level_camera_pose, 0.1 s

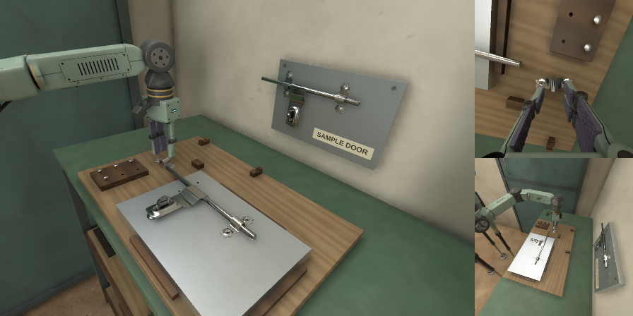R -184 339 634, 0 100 0, -85 0 53, 35. Camera 406, 3 49 87, 100 -6 0
R454585408500600500415500553035

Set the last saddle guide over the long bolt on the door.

R454587409500600500415500552030
